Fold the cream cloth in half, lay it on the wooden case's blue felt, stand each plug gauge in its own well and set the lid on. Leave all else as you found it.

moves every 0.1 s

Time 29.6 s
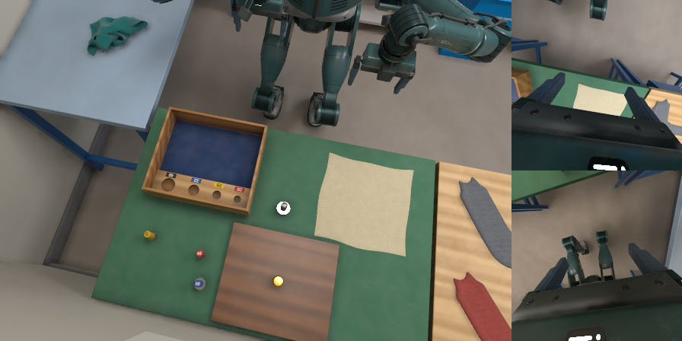C571 R499679412500600500403500523110e437658434 L574686374500600501598500478110e639664391

hold
B503501500
B512502500
B525504500
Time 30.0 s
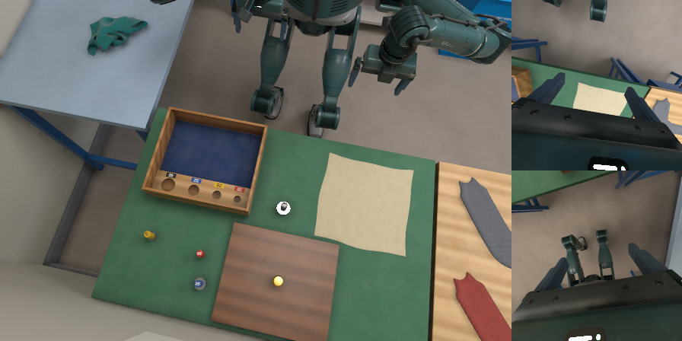C571 R499679409500600500403500523110e437658433 L574686371500600500598500478110e639664389

B537506500
B547508501
B556510501
B562511501
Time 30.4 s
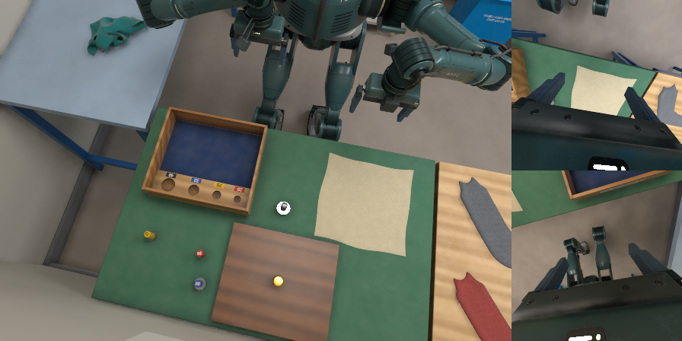C571 R498679388500600500403500523110e436658413 L573686350500600501598500479110e638664371

B565512500
B565512501
B563511501
B560510501
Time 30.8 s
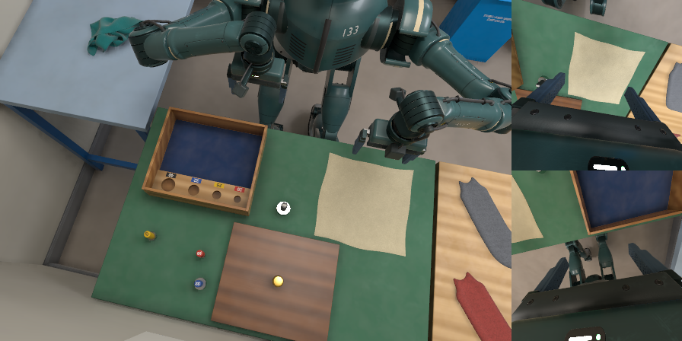C571 R497679360500600500403500523110e434658385 L572686322500600501598500479110e637664343

B553509500
B544508500
B533506500
B522504500
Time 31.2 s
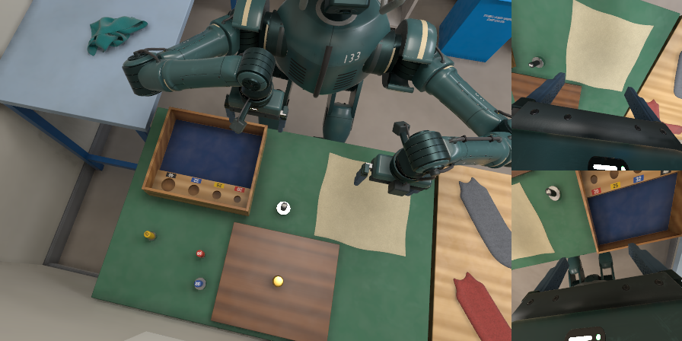C571 R496679343500600500403500523110e434658365 L571686305500600501598500479110e636664323

B510501500
hold
hold
hold
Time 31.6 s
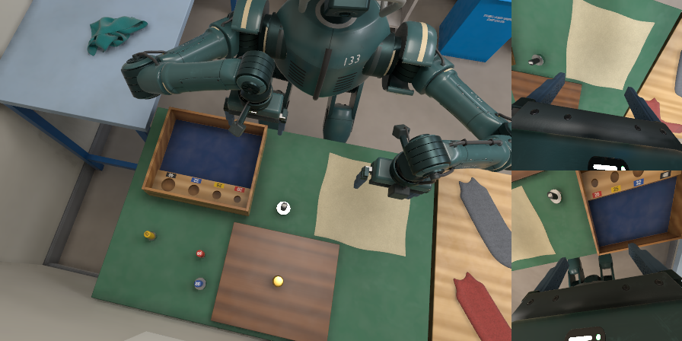C571 R496679341500600500403500523110e433658363 L571686303500600501598500479110e636664321

hold
hold
hold
R504502498500503500460 L502501500500503500460
R508504496500506500460e503493499 L504503499500506500460e506497504
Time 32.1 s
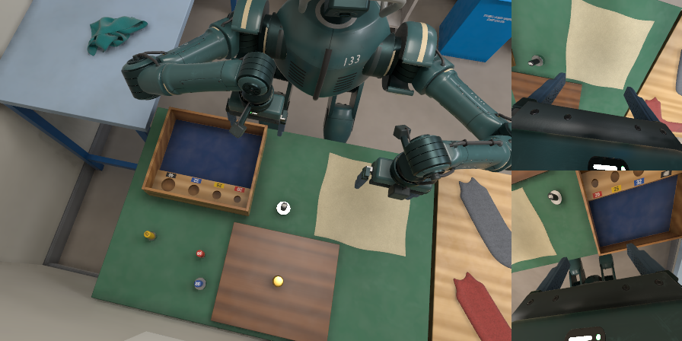C571 R497680340500600500403500525100e434658363 L571687303500600501597500476103e636664321

R513506493500510500460e506487500 L508505498500510500460e510495506
R517508491500514500460e509483499 L510506498500514500460e512495508
R521510490500517500460e512483497 L512507498500517500460e513496508
R522511489500518500467e514482496 L513508498500519500464e514496510
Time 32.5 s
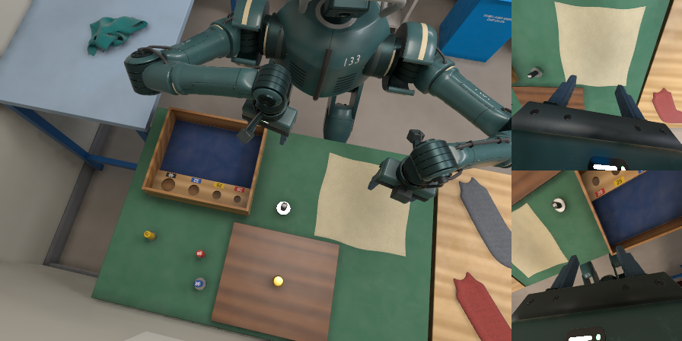C571 R504683336500600500411500545064e437652362 L576689302500600501590500456067e640662324

R522511488500518500500e516482495 L513508498500519500500e514496510
R522511487499519500500e517487492 L513508498500519500500e513496510
R523511487499519500500e518493489 L513508498500519500500e513497510
R523511488499519500500 L514508498500518500500
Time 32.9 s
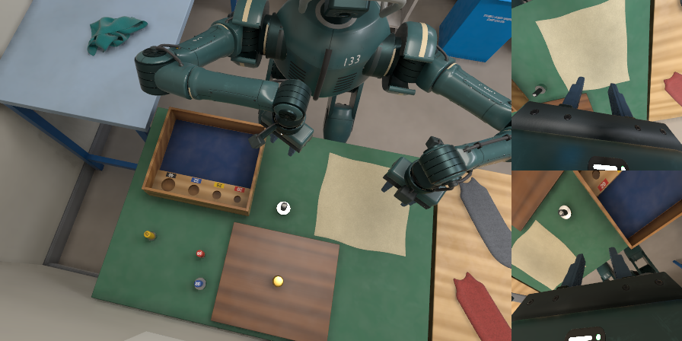C571 R514688331500600500426500568045e445646358 L581693301500600501574501433045e646661328

R523511488500518500500 L514508498499518500500
R522511488500518499500 L513509498499519500500
R523512488500518499500 L513509497500519499500
R523511488499518500500 L513508497500518499500
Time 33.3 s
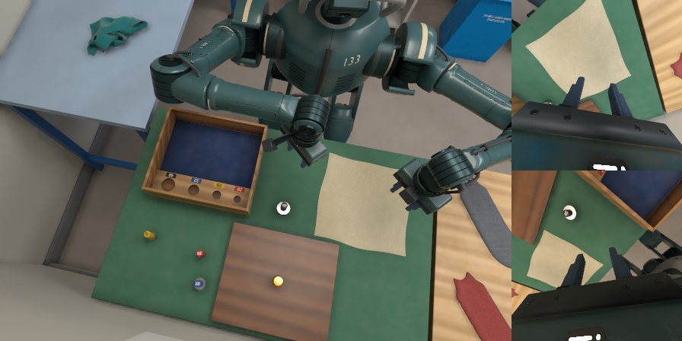C571 R524693326500600500447500585045e453646353 L587696300500600500553500415045e650664331

R523511488499518500500 L513508498500518500500
R522511488499519500500 L513508498500519500500
R522511488500519500500 L513508498500519500500
R523511488500519500500 L513508498500519500500
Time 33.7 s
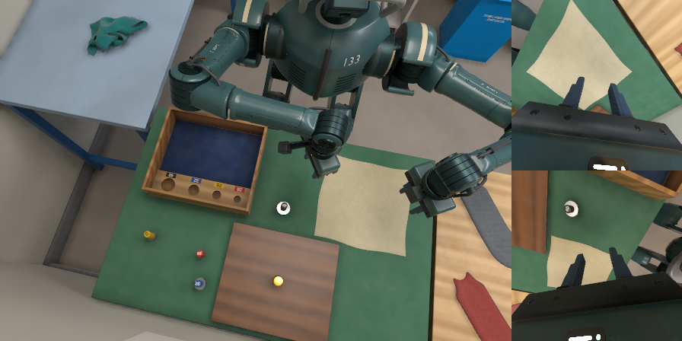C571 R533698321500600500473500596045e463645348 L592700299500600500528500404045e654667333

R523511489500518500500 L513509498500519500500
R523512488499518500500 L513509497500518499500e509504508
R523515488499518499500 L513512497500518499500e509502509
R522518488500518499500 L513515498500519500500e509506509
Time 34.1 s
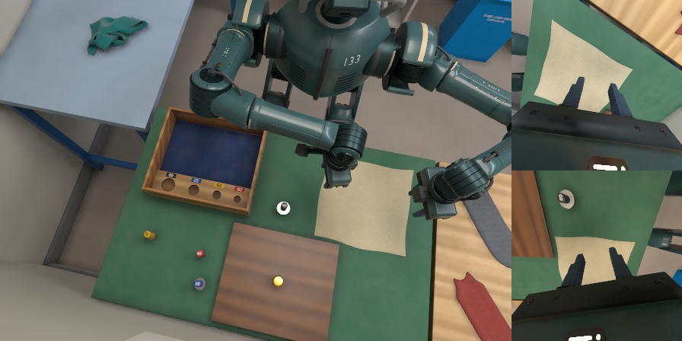C571 R543703316500600500499500600045e473646344 L598704298500600500501500400045e658669337

R522523489500518500500 L513520498500519500500e510509510
R521526489499517500500 L512524498500517500500
R516531492499513500500 L510529498500513500500
R511532494500509500500 L507531499500509500500
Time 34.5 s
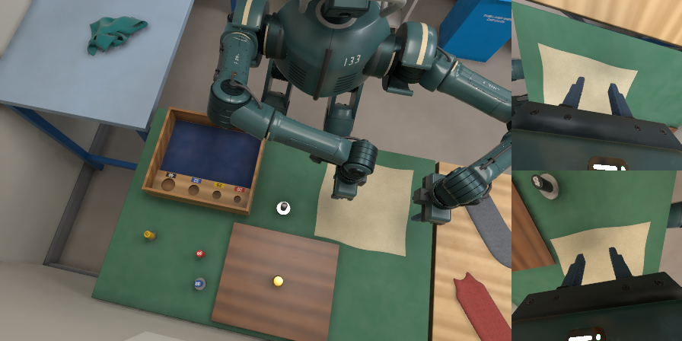C571 R551715312499600500521500598045e482651341 L603715298500600500479500402045e661673340

R507529496500505500500 L504529499500505500500
R504524498499503499500 L502525500499503500500
R500518499 L500518500
R500512500500500500500 L500511500
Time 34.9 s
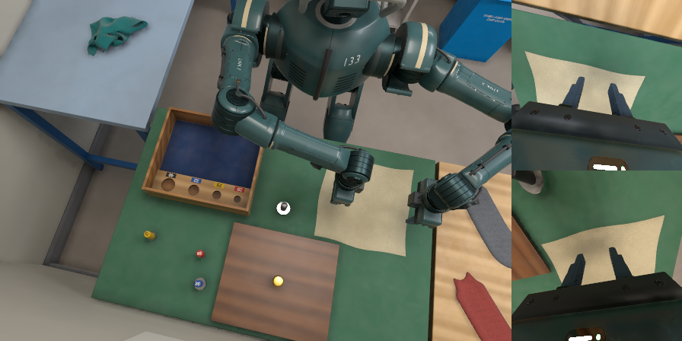C571 R552724311500600500525500597045e484656339 L603725298500600500475500403045e663676342

L500506500
R500502500
hold
hold
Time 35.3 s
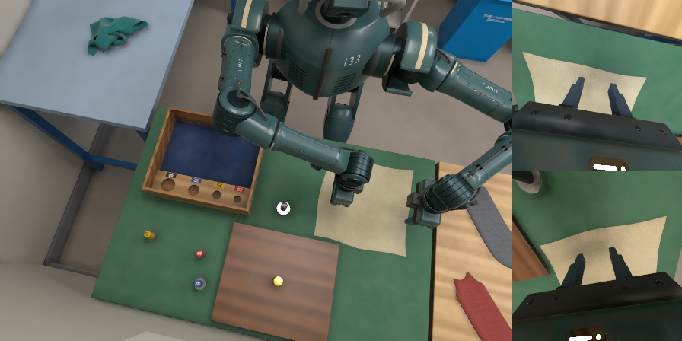C571 R552725311500600500525500597045e485657339 L603726298500600500475500403045e663677342

R499503502500499500500 L500504503500499500500
R498507505500498500500 L500509507500498500500
R497512506500497500500 L500514511500497500500
R497514506500497500500 L499517511500497500500
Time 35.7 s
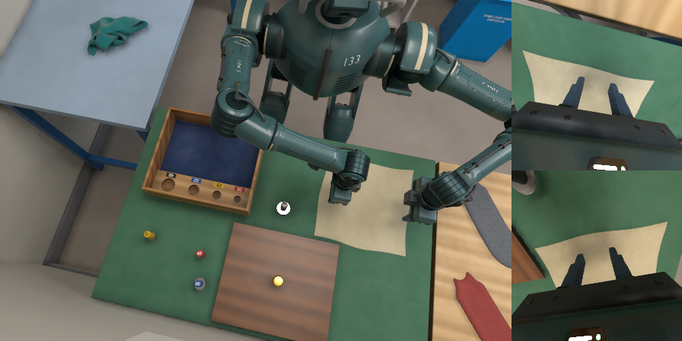C571 R551729313500600500522500598045e483658339 L603730301500600500478500402045e664678344

R498515504 L500517508
R499515502 L500515504
R500512501 L500512501
R500508501 L500509500
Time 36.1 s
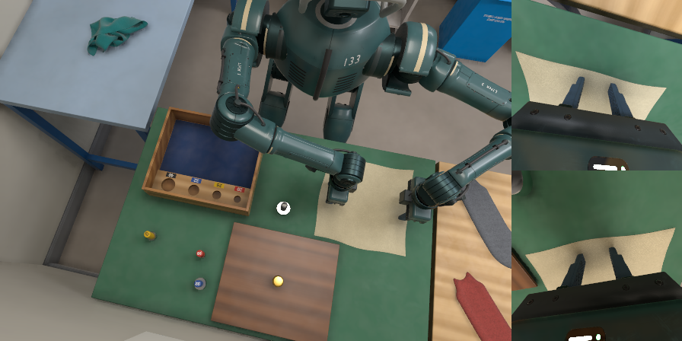C571 R551735313499600500521500598045e483660338 L603736302500600500479500402045e665679345

R500504500
L500501500
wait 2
L500501500
R500502500 L500502500
R500503500
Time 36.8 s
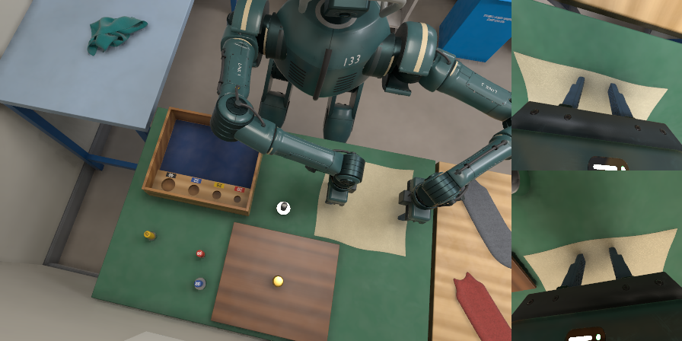C571 R551735313500600500521500598045e483661338 L603736302500600500479500402045e665680345

R500503500 L500503500
R500503500
hold
R500504500500499500490 L500503500500500500490
R500503500500499500490 L500503500500500500490
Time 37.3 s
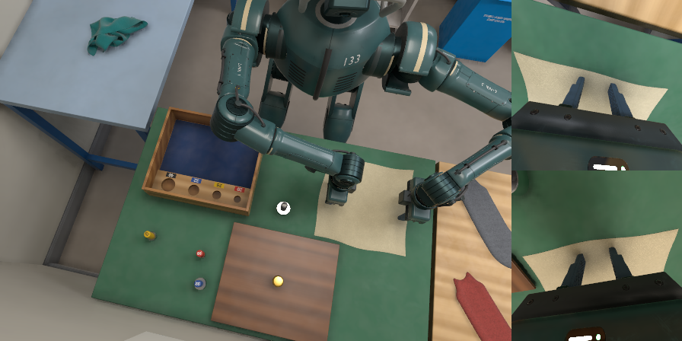C571 R551736314500600500521500598043e483661338 L603736303500600500479500402044e665680345

R500503500500500500490 L500503500500500500490
R500503499500500500490 L500503498500500501490
R500503499500500500490 L500503498500500501490
R499503499500500500490 L500503499500500500490
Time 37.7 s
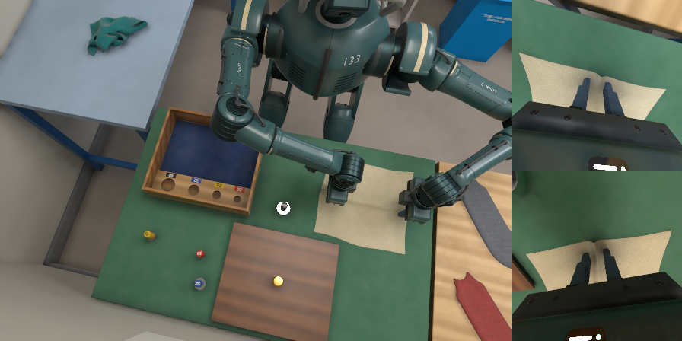C571 R551736314500600500520500598024e483661338 L603736303500600500479500402026e665680345

R499503499500500500490 L500503499500500500490
R499503499500500500491 L500503500500500500491
R499503499500500500492 L500503500500500500492
hold
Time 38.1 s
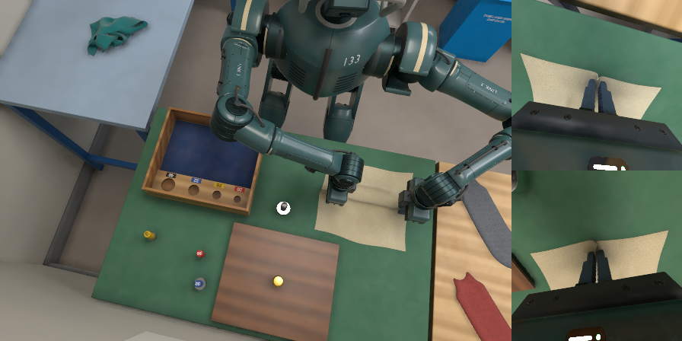C571 R551736314500600500520500598005e483661338 L603736302500600500479500402008e665680344

R500503500500500500495 L501504500500500500495
hold
hold
L501503500
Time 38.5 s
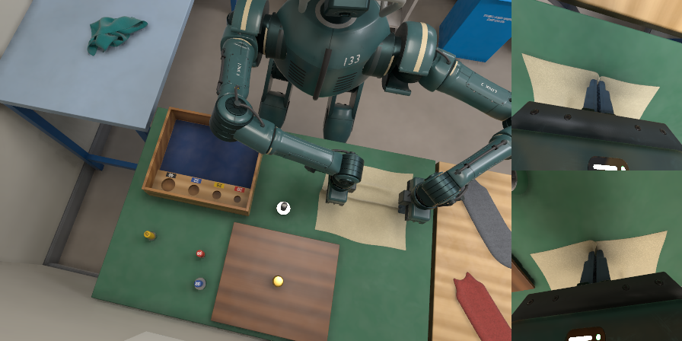C571 R551736314500600500520500598002e483661338 L603736302500600499479499402003e665680345

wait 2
R500495499 L500495501
R500485499 L501485501
R500470500 L500469500
R500458501500501501500 L500458500
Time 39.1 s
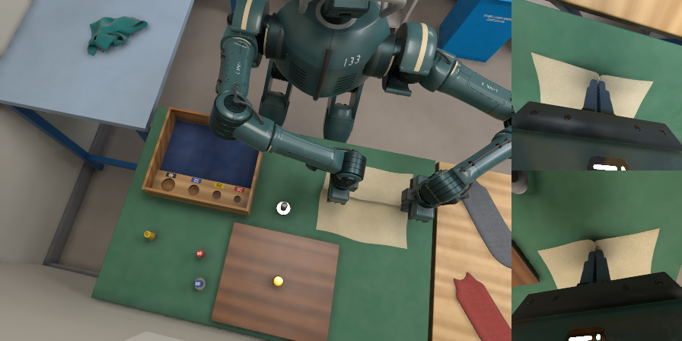C571 R551732313500600500520500598002e482658339 L603732303500600500479500402003e665679345

R500451500 L500451500
R500448499 L500448500501499500500
R500448500 L500448500
R500450500 L500450500e492482492
